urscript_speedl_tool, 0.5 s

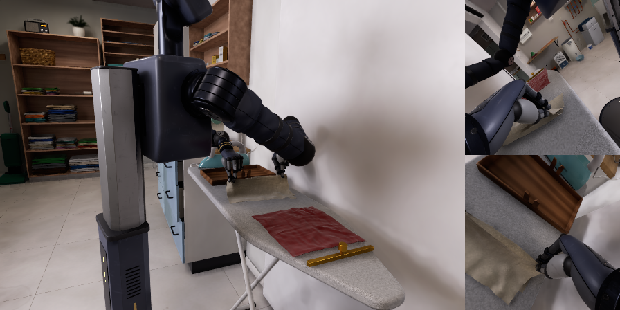R 222 344 1127, 14 91 -38, -33 41 85, 0, tips 15 39 125, 22 49 125, 6 49 126, -11 43 56, -22 42 51. L 6 341 1043, 15 91 -38, -33 41 85, 0, tips 14 -38 125, 24 -47 125, 5 -47 126, -10 -43 56, -22 -42 51. Base. Camera 1289, 1 23 97, 100 -3 0

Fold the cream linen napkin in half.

speedl(in_tool([0.001, 0.113, 0.034, 0.00, 0.00, 0.00]), a=5) # right
rq_move(255) # right
set_thumb([0.000, 0.000, 0.000]) # right
set_index([0.000, 0.000, 0.000]) # right
set_middle([0.000, 0.000, 0.000]) # right
set_ring([0.000, 0.000, 0.000]) # right
set_little([0.000, 0.000, 0.000]) # right
speedl(in_tool([0.000, 0.113, 0.034, 0.00, 0.00, 0.00]), a=5) # left
rq_move(253) # left
set_thumb([0.000, 0.000, 0.000]) # left
set_index([0.000, 0.000, 0.000]) # left
set_middle([0.000, 0.000, 0.000]) # left
set_ring([0.000, 0.000, 0.000]) # left
set_little([0.000, 0.000, 0.000]) # left
set_base([0.000, 0.000, 0.000])
